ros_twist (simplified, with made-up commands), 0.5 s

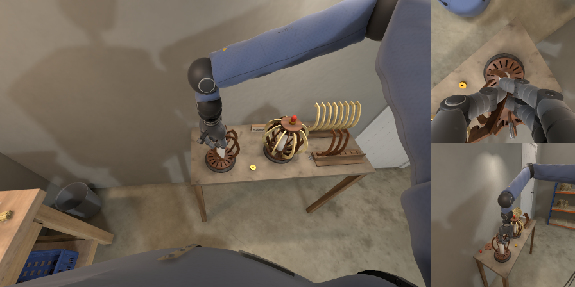R 596 76 246, 18 -4 -98, 49 87 5, 0, tips 0 -6 174, 15 2 175, -15 7 177. Base. Head 8 53. Camera 132 7 869, 60 8 -80, 14 -99 0

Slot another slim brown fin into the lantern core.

twist: {linear: {x: 0.128, y: 0.117, z: -0.056}, angular: {x: 0.00, y: 0.00, z: -0.57}}
gripper: {position: 0.000}
thumb: {thumb_x: 0.000, thumb_y: 0.000, thumb_z: 0.000}
index: {index_x: 0.000, index_y: 0.000, index_z: 0.000}
middle: {middle_x: 0.000, middle_y: 0.000, middle_z: 0.000}
cmd_vel: {linear: {x: 0.000, y: 0.000}, angular: {z: 0.000}}
head: {pan: 0.00, tilt: 0.00}
